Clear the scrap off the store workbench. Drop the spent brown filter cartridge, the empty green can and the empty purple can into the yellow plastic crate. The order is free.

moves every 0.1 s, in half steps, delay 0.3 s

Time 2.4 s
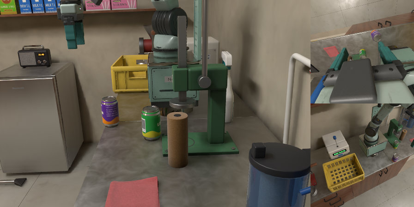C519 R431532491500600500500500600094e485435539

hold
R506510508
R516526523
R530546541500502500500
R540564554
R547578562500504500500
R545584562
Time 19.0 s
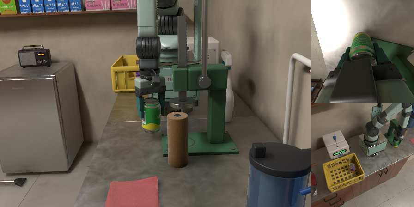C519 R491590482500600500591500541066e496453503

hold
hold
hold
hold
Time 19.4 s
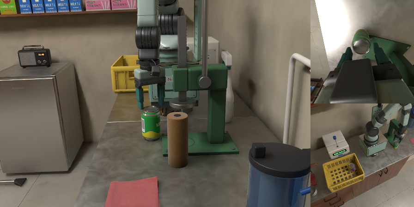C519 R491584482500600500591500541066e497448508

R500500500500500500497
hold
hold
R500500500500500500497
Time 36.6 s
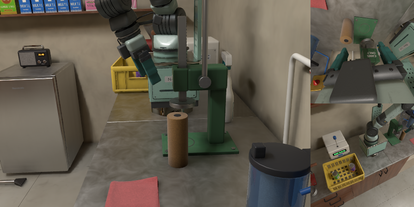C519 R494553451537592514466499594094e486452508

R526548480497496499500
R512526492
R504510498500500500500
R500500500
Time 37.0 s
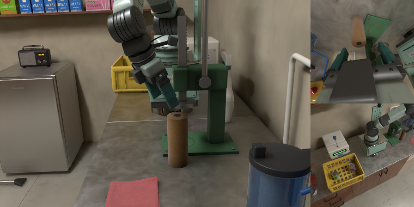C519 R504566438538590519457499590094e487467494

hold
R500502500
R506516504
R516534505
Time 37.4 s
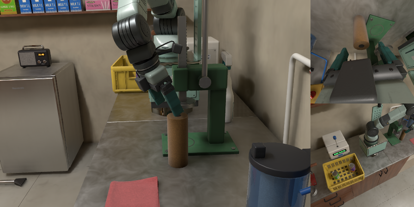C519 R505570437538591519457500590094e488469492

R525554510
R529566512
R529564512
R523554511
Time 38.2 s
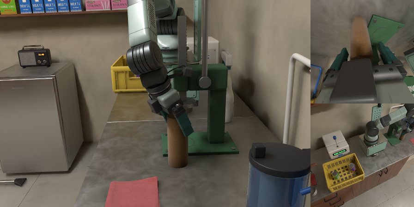C519 R512586440538591519457500590094e489475487

hold
R500500500500500500461
hold
hold
hold
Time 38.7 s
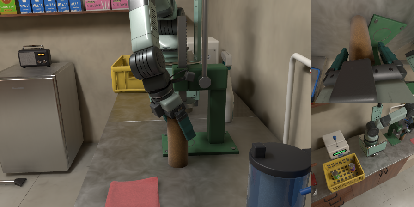C519 R514589441538591519457500590094e489477486

hold
hold
R499498498
R496486497
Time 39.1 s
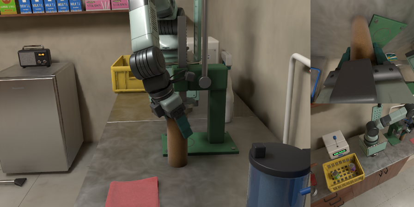C519 R514589441538591519457500590063e489477486

R494470496
R483452493
R474444488
R470450486
R476464488
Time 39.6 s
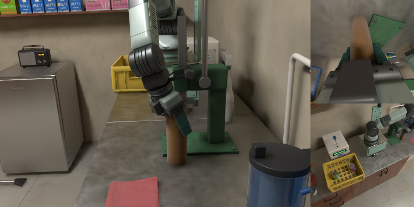C519 R513587440538591519457500590063e489476487

R485480492
hold
hold
hold
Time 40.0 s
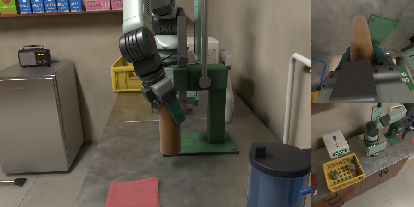C519 R508577438538591519457500590063e488472490

R480486492
R457470486
R433452491498504501500
R424440509498508501500
R422434533499512503500
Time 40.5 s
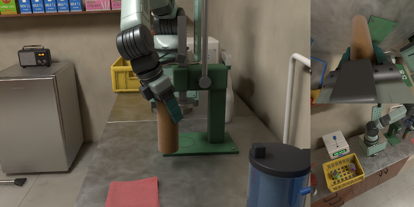C519 R506575437538591519457500590063e487471490

R430436556499516503500
R441440574500518504500
R450446583500518504500
R458450590500518504500
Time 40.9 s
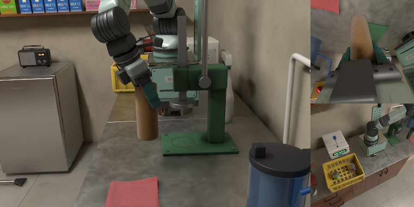C519 R491563439538591516462500592063e482465497

R461452596500518504500
R463456599500520504500
R467460599500520504500
R468462601500520504500
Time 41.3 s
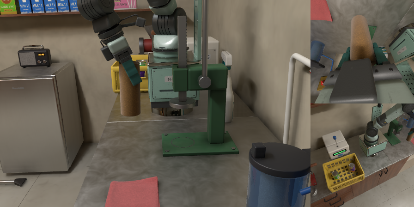C519 R480552456537592510474500597063e481450513

R471462602500518504500
R471464607500520504500
R473468606501520506500
R475470607503518505500
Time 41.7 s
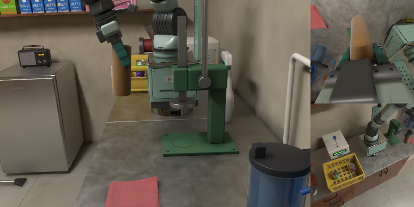C519 R473543477535594504489500599063e485439530

R478470607502518504500
R480472611500520504500
R480474611501520506500
R483478612503520505500
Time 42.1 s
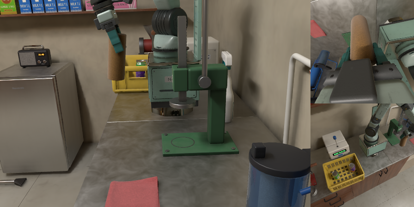C519 R467536499531595499503500600063e494431547

R487480612503518505500
R490482613502520504500
R490482613503520505500
R493486615504520504500
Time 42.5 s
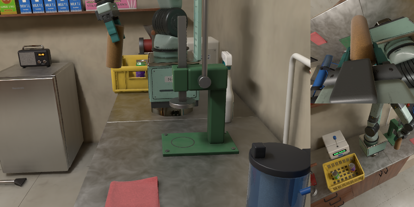C519 R463531522528596495518501598063e505428559

R496488616504520504500
R500490614504520503500
R502492615503520505500e528504520
R503496617504520504500
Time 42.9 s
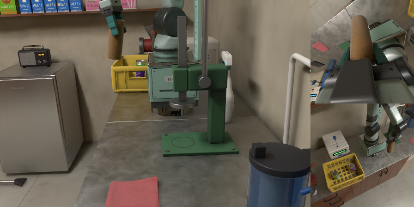C519 R462528546523597492532501595063e516428567

R507498620504520504500
R507502620504520504500
R508506617504520504500
R509508616505520502500
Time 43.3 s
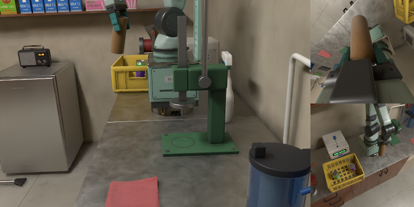C519 R462526567519598490544501590063e522428571

R511510615505520502500
R512514617504522503500
R513520619504522503500
R512526617503522501500
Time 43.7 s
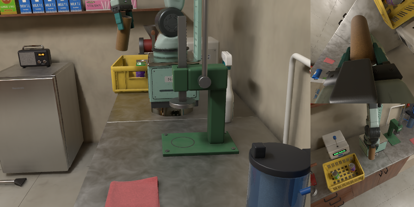C519 R465527594515598489558501581063e520428570

R512532613502522499500
R509540607501524497500
R508548604497524495500
R507558597494526492500
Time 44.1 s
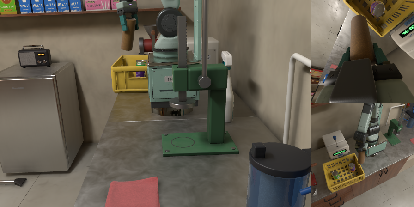C519 R468531617511599487571501571063e503428571

R504568592491526491500
R499580579487526491500
R496590567485526492500
R494600555483526493500
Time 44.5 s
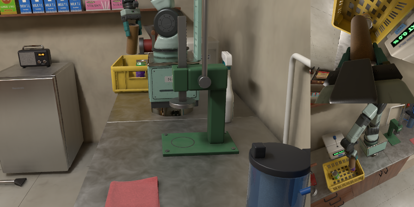C519 R470541639512598483582500557063e477437583

R493604544483522493500e450604592
R493604530486516494500
R493600521491512496500
R496582511495508498500
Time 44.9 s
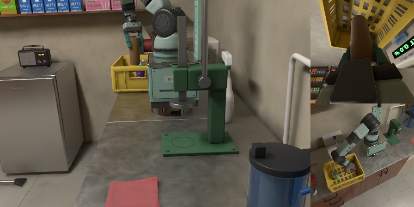C519 R470559653513594469591500541063e461456605

R496562504
R499540503
R499522503500500500531
hold
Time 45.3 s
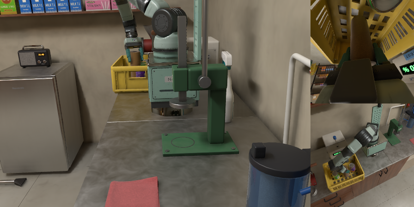C519 R469579658513591460595500532063e456474619

hold
hold
hold
hold
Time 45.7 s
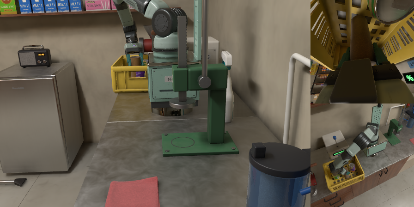C519 R468585659513591460595500531065e455478622

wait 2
R499482503
R497460508
R495432516
R494416519
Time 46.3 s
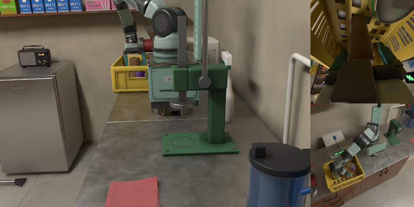C519 R468585659513591460595500531094e455477621

R494412519
R495420516e509472482
R496436513e504482487
R494456510e505488493
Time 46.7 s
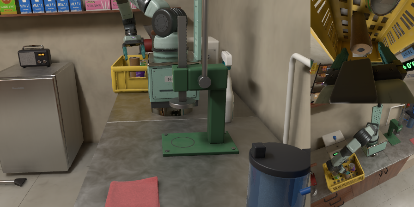C519 R468573661513591460595500531094e457471619

R496476506
hold
hold
hold
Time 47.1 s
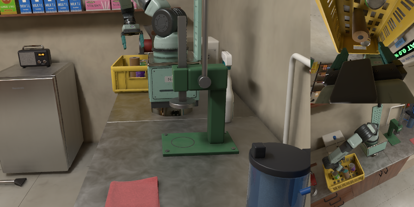C519 R466559664513591460595500531094e459466616

hold
hold
hold
hold
